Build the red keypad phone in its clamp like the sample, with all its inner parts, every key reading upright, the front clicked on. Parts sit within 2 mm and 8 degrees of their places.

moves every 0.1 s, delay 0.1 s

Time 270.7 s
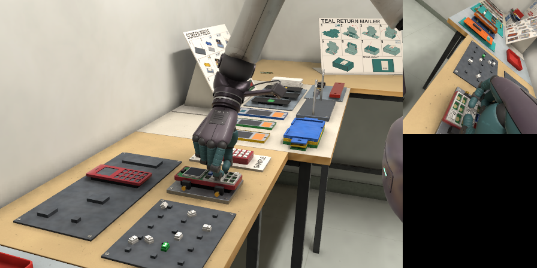C518 R510590450500600500460500408007t518531607i519560608m506545563r490542556l478542551e542464436

hold
hold
R500498500
R501496500
R501493498500501500500i500502500m500500501r500500501l500500501
R501489496500505500500m500499505r500500503l500498504
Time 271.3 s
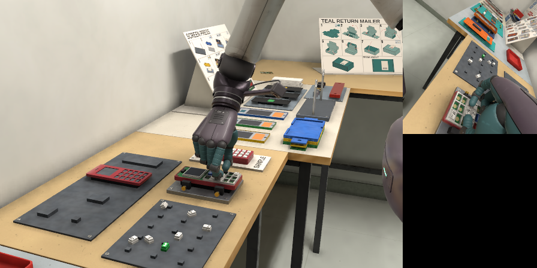C518 R510589450500600500460500408008t518531606i518562608m506545563r490542556l478542551e542464436

R499488491500512500500i499501500m500498507r500499504l500499503
R497490484500520500500t499500500m500499507r500498506l501498505
R496494476500528500500m500500506r500500504l500500503
R495497469500534500500r500500504l500500503
R494498464500538500500l500500502
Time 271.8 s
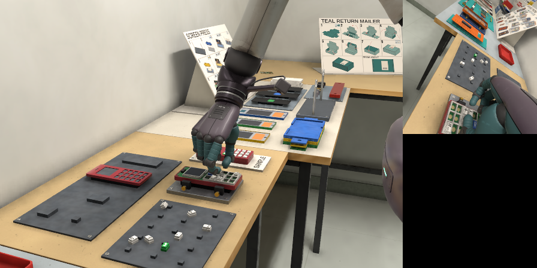C518 R509586446500600500446500416008t517531606i518564608m506543572r490541562l478540557e545460432

R493499460500541500500
R493499458500542500500r500500502
R494499458500542500500m500500501r500499501l501500501
R496499459500541499500r500499501
R497500459500540499500e498489456
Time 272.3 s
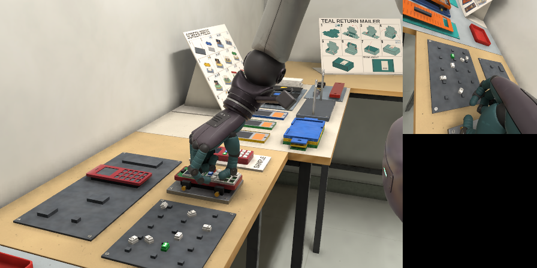C518 R506586432499600500411499455008t517531606i518564608m506543574r490541566l478540559e550452424

R497500460500540499500e491493443
R496502462500539500500e487497433
R496504466500539500500l500499500e486502428
R497509473501536500500e485508430
R498512480501533500500e484513435
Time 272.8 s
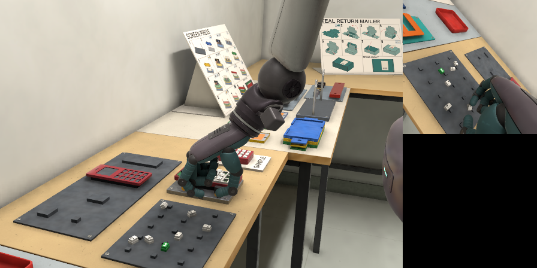C518 R504586416500600499400500505008t517531606i518564608m506543574r490540566l479539559e548449404

R499515488501524500500e482516451
R500515494501515501500e483516468
R500511498e487513483
Re492508492
hold
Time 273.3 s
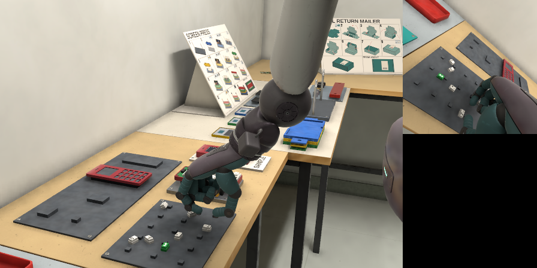C518 R503591411500600500406500534008t517531606i518564608m506543574r490540566l479539559e542455387

hold
R501500501
hold
R501500501t500499500i500501499
R501501500
R501503499t500499500
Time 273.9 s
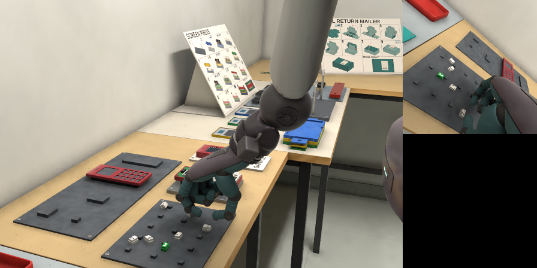C518 R503592411500600500406500535008t517530606i518564608m506543574r490540566l479539559e541455386

R501505499500501500500
R501506499
R501508500
R501508500
R501507500
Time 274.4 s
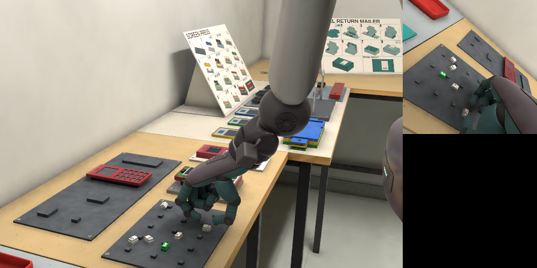C518 R503594410500600500407500536009t517530606i518565607m506543574r490540566l479539559e539457385

R501505501
R501503501
hold
hold
hold
Rt500505500i500495500
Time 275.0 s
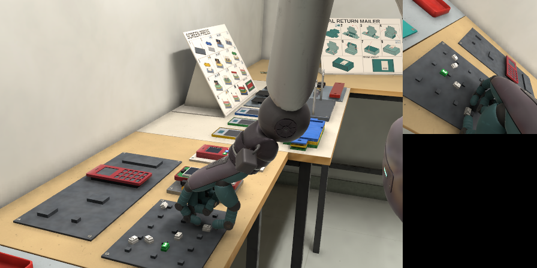C518 R503596411500600500407500536009t517530606i518565607m506543574r490540566l479539559e537459385

hold
hold
Ri500495500
Rt500501500
Rt500502500i500495500
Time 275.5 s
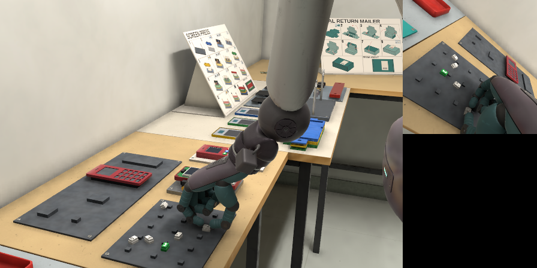C518 R503596411500600500407500536001t517535607i518558608m506543574r490540566l479539559e537459385

Rt500499499i500499499
Rt501502498i501497498m500500498r500501498l500501499
R501499500t501503497i501496497m500500497r500500497l501500497
R501493500500502500500m500500497l501500497
R501486501499505500500t500505498i500495498m500500497r500500497l501500497
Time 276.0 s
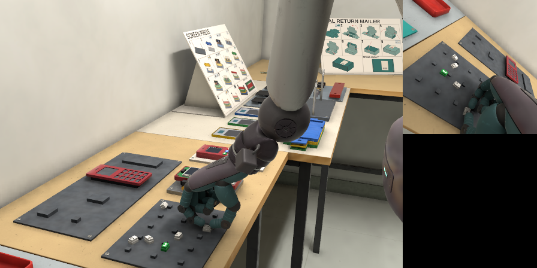C518 R503596411500600500407500536001t518534606i519557608m506543572r491540564l479539557e537459385

R502480504499514499500i501495498m500500497r500500497
R503477508498522499500m500500497l500500498
R505478514498531499500m500500497r499500497l500500498
R508479521497536500500
R511484530497541500500m500500497r500501497l500501498
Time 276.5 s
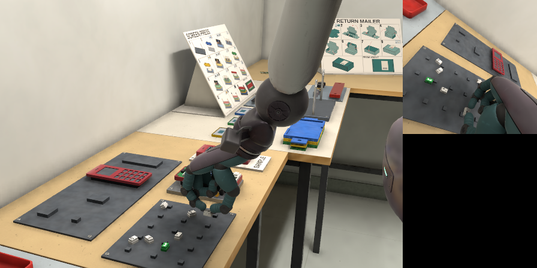C518 R504589413501600498418502557001t518534606i519557608m506543567r490540559l479539554e544454380

R512487536496543500500
R513492541496546501500
R513495542497547501500m500501498r499501499l500501499
R513497542497547502500
R513497541498547502500e479557448
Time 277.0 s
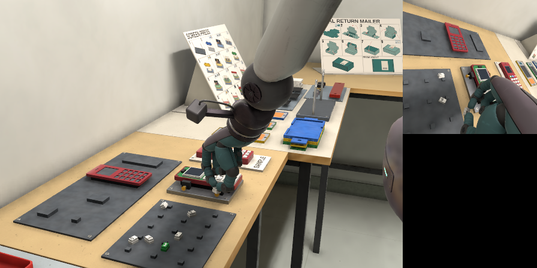C518 R508586427499600493462506592001t518534606i519557608m507544564r490541557l478541552e547459363

R512498539498545503500m500501499r500501499l500501499e476558461
R512498536499543503500e475556472
R511499531499540502500e476551481
R509499526499536502500e477544490
R508502520499528501500e481534496
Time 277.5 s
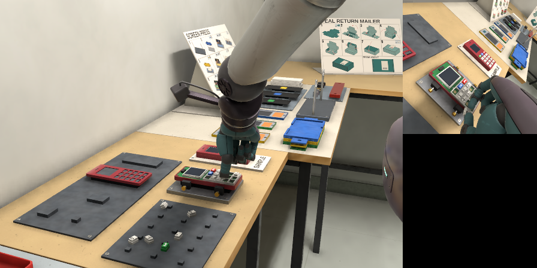C518 R512585440491599493518508598002t518534606i519557608m506545563r490542556l478542551e539480348

R506505514499519501500
R504505508500511501500
hold
R502501502500502500500
hold
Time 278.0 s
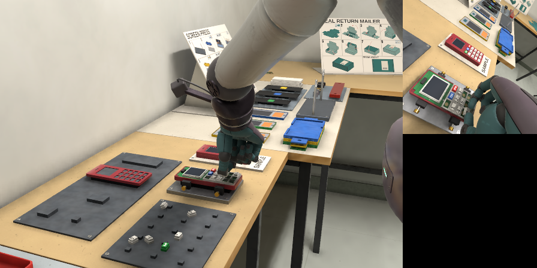C518 R513587445488599495539509592002t518534606i519557608m506545563r490542556l478542551e533489348

hold
R501500500
hold
R501503500500503500500
R501506500500506499500
R500507500
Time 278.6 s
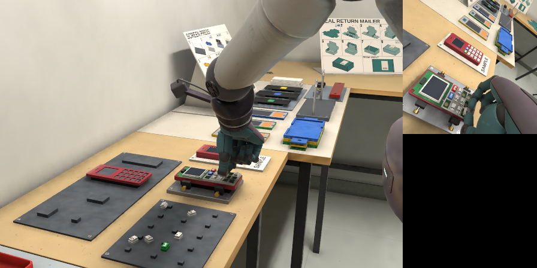C518 R513587445489599495540509591002t518534606i519557608m506545563r490542556l478542551e533489348

R500506501
R502504501
R503503502500501499500
R502502501502500494500
R499502500505500489500
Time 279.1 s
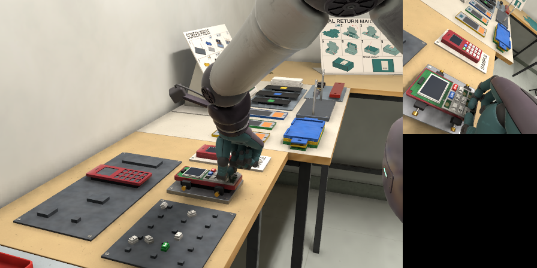C518 R514589445490599495544509589002t518534606i519557608m506545563r490542556l478542551e531493347

R498501499505500489500
hold
hold
hold
hold
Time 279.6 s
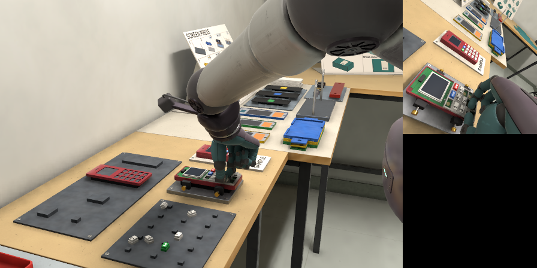C518 R513590445500600500545500589002t518534606i519557608m506545563r490542556l478542551e531500344

hold
Rt500502499i500497498
Rt500501500i500499500
Rt500498500i500502500
Rt500495501i500505500
Rt500496500i499506500m500500501r500500501l500500501
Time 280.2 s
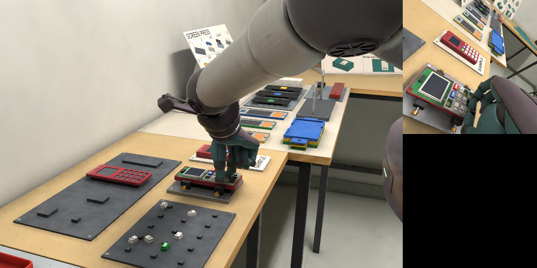C518 R513590445501600500545500589002t518534606i519557608m506545563r490542556l478542551e531501344

Rt500499500m500499505r500500503l500498504
Rm500498507r500499504l500499503
Rm500498508r500498507l501498505
R501498501m500500506r500499505l500500503
R501496501r500500504l500500503
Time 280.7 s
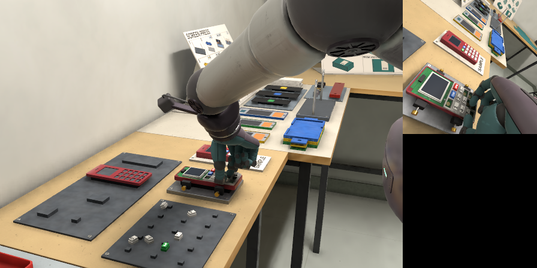C518 R513590445501600500545500589007t518531607i518563608m506543570r490541561l478540555e531501344

R501492499500498500500r500500502l500500502
R500489497500494500500m500500501r500500502
R496488491500487500500
R492491483500479500500l501500501
R487494475500471500500m500500501
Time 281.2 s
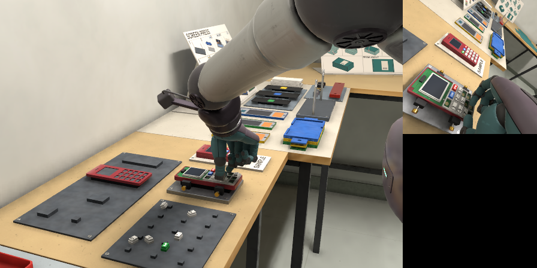C518 R513587444501600500540500591007t518531607i518563608m507543574r490540566l478540558e533498343

R484497468500465500500
R481498463500460501500l500499501
R479499459500457501500
R477499456500455501500
R476500455500454500500
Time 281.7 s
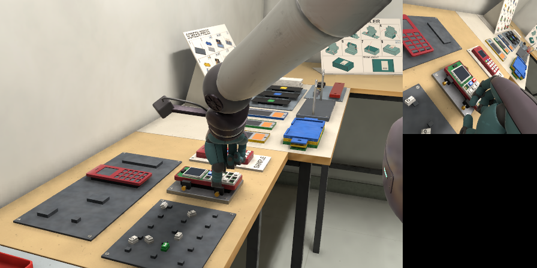C518 R507586432501600500497500600007t518531607i518563608m507543574r490540566l478539560e544485339

R476500455500454500500
R476499455499454501500
R477499456499455501500
R478500459499457501500
R481504464499460501500
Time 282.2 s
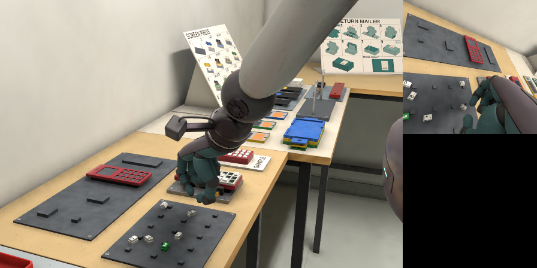C518 R498586415501600500441501581007t518531607i518563608m507543574r490540566l478539560e549465352

R484509471499463501500
R489513480499470501500
R494515488499479501500
R498513494499488501500
R500509498
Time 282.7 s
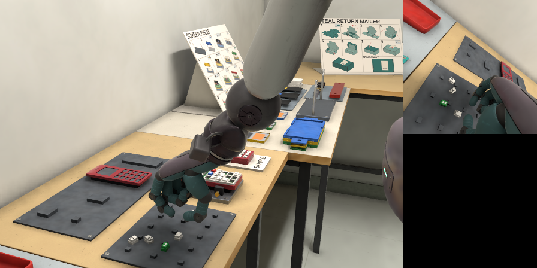C518 R492590405501600501411500546007t518531607i518563608m507543574r490540566l478539560e544457372

hold
hold
hold
hold
R502504500
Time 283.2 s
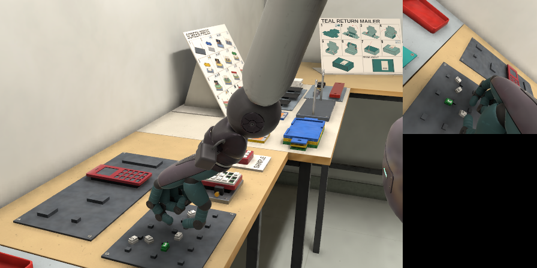C518 R491592404500600500409500542007t518531607i518563608m507543574r490540566l478539560e541458375

R502508500
R502510500500501500500
R501510500
R501507500
R501505500
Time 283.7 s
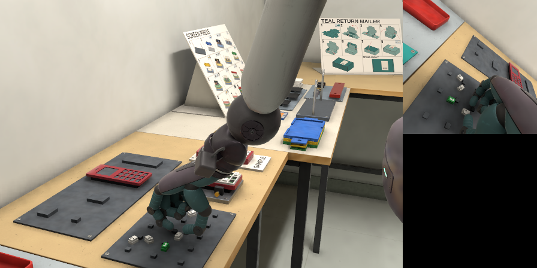C518 R491595404500600500409500542007t518531607i518563608m507543574r490540566l478539560e539460375

R501503501
hold
hold
hold
Rt500505500i501494500
hold
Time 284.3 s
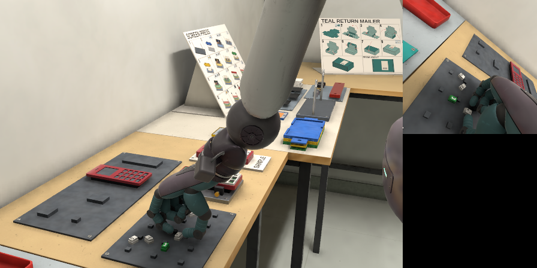C518 R491596404500600500409500542007t518531607i518563608m507543574r490540566l478539560e538462375

Ri501494500
Ri500494500
Rt500501500i500494500
Rt500502500i500495499
Rt500500499i500498498
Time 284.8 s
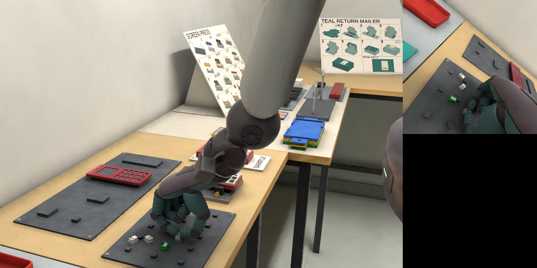C518 R491596404500600500409500542000t517535607i519554609m507543574r490540566l478539560e538462375

Rt501503497i501496496m500500497r500500498l501501498
R501498500r500500497
R502490501t501506497i501495498m500500497r500500497l501500497
R503481504499500500500t500506497m500500497r500500497l501500497
R510472516498499500500m500500497r500500497
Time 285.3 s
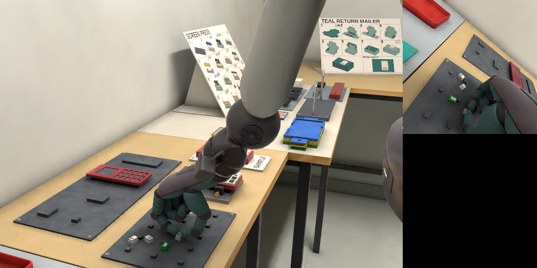C518 R491596404500600500409500542000t518534607i519553608m507543571r490540563l479540558e538461375

R519468530497499499500m500500497r500500497l500500498
R529473548496499499500m500500497r500500497l500500498
R537482561495499498500e521476572
R541491568495499498500m500500497r500501497l500501498e518484577
R543496570494499498500e520490578
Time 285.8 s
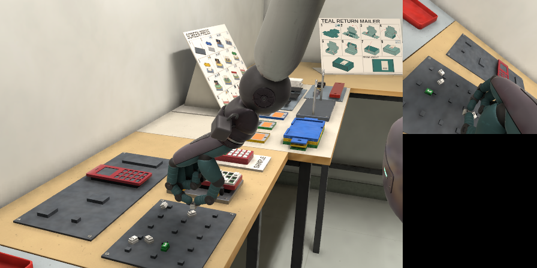C518 R498586416501600496409503542000t517535606i519553609m507544567r490540559l479540554e546451391

R541498566495499498500e525493576
R539499561495499498500i501495497m500501498r499501499l500501499e529496571
R531501548
R522504534497500499500
R513505519r500501499l500501499
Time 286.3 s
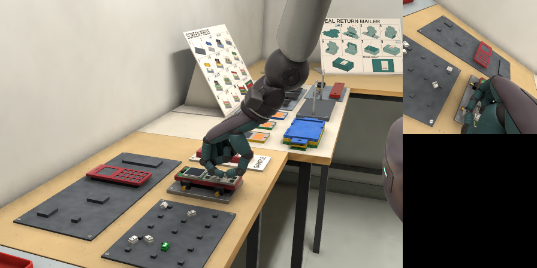C518 R512585440504599490409508540000t517535606i519553609m507544563r490542557l478541552e555448419

hold
hold
hold
hold
R500503501505502499500
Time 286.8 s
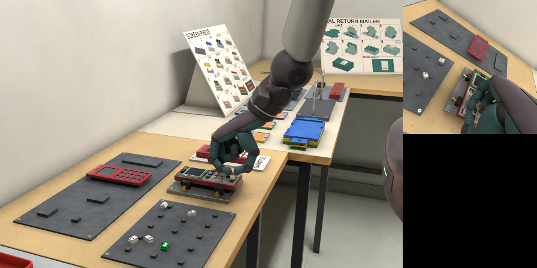C518 R515587444505599488409509540000t517535606i519553609m507545563r490542556l478542551e556449424

R498505501509504498500
R498506500509504498500
R499505500
R500504500
R500503500501501501500
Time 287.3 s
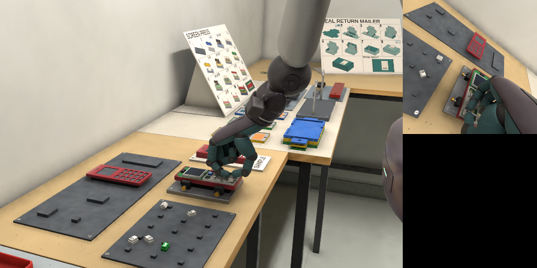C518 R515589445506600496410507544000t517535606i519553609m507545563r490542556l478542551e550450417

R500502499501500505500
R502502500501500509500
R503501500501500509500
hold
hold
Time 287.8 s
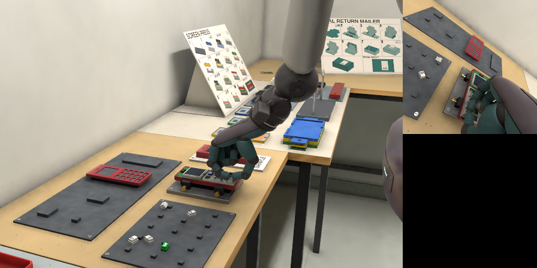C518 R515589445499600497410500544000t517535606i519553609m507545563r490542556l478542551e547452417

hold
hold
hold
hold
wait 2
R501501500r500501500
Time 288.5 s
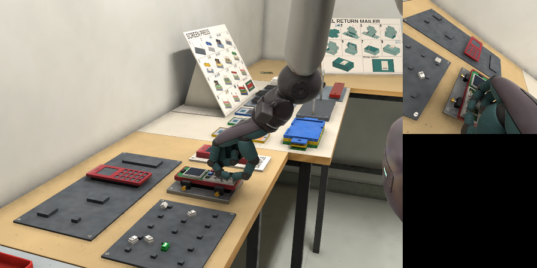C518 R515590445497600497410499544000t517535606i519553609m507545563r490542556l478542551e546453418

Rt502505498
hold
hold
hold
Rt500504498i500497498
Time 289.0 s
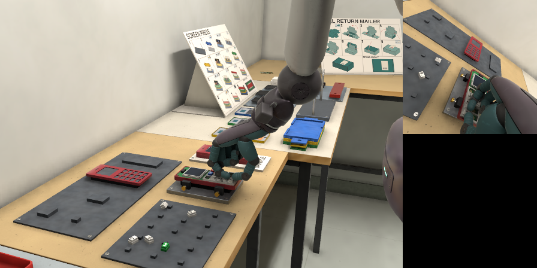C518 R515590445497600497410499544000t518534607i519553608m507545563r490543556l478542551e546453418

Rt500501500i500499500
Rt500499500i500501500
Rt500496500i500504500
Rt500494501i500506500
Rt500498500
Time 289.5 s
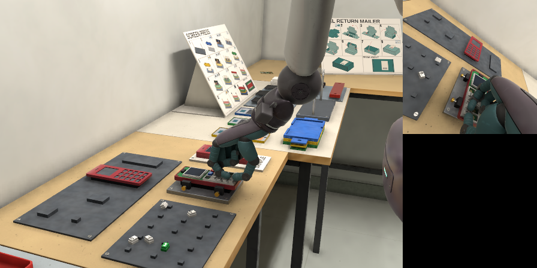C518 R515590445497600497410499544001t518533607i519554607m507545563r490543556l478542551e546453418

Rt500501500
hold
R501499500i499502501
R501497500
R501494499500499500500
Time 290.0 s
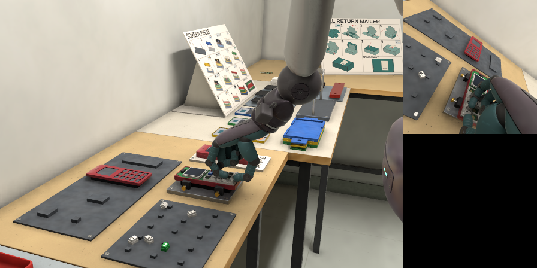C518 R515590445497600497410499544005t518531607i519558607m507545563r490543556l478542551e546453418

R498489496500496500500i500500501
R492487489500491500500t500501500i500502500m500499505r500498503l501498503
R481488477500482500500m500500506r500497504l501497504
R470493464500473500500t500501499m500500506r500498506l500499503
R460496452501466500500m499500506l500499502
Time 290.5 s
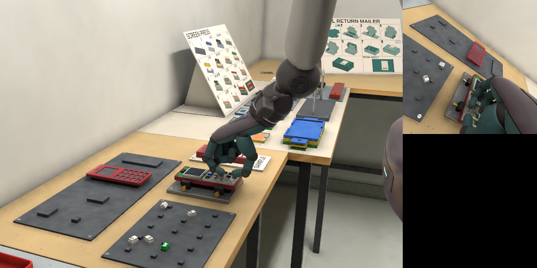C518 R513587442498600497407499537005t518532607i518561608m507544567r490541559l478540553e550450417

R454498443501461500500l500500502
R451499438501458500500m500500503r500500502e492506503
R450499436501456500500m500500502r500500502l500500502e489509507
R450499437501456500500r500500502
R451500440501458500500r500500502l501500502
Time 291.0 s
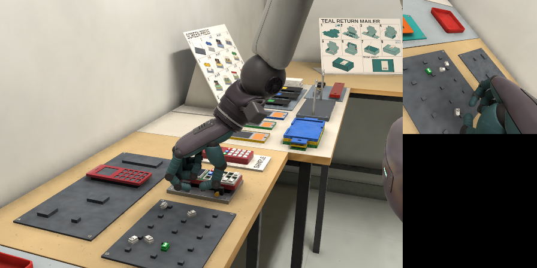C518 R496586422500600498401500489005t518533606i518562608m506544574r490540564l478540557e548451417

R458506448501461501500r500500502
R467513459501466501500
R479517474500476501500l500500501
R489518486500485501500l500499501
hold
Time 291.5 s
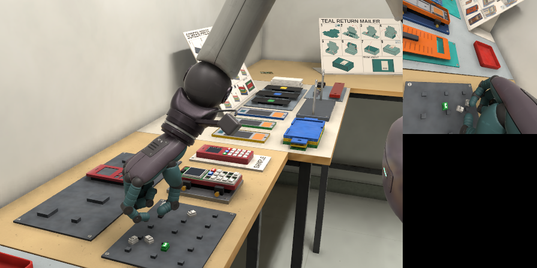C518 R480589402500600500418500443005t518533606i518562608m506544574r490540566l479540559e540458420

R500507498
hold
hold
hold
Rt499499500i499501499
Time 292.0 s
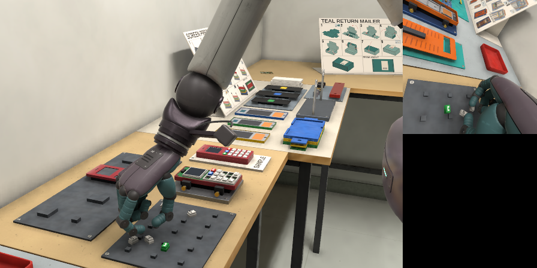C518 R479592401500600500422500438005t518533606i518562608m506544574r490540566l479539560e537461421

R501501500t499498500
R501502500500501500500
R501504501i500501500
R501506501
R501508501500501500500
R501508500
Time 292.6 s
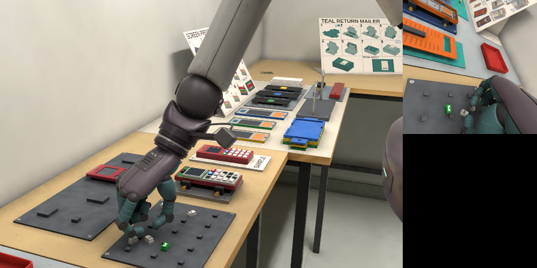C518 R479593401500600500421500438007t517531606i518563607m506544574r490540566l479539560e536462422

R501507500
R501505500
hold
hold
hold
